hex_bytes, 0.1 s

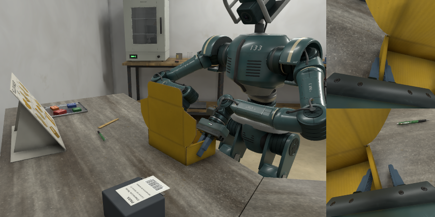R -25 433 1047, -64 72 -28, -50 -11 86, 43. L 118 432 863, -56 71 -42, -61 -1 79, 9. Base. Camera 466, 0 30 96, 100 1 0

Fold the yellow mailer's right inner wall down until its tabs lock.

8008008008008008009C7800800800800800800FFF800800800
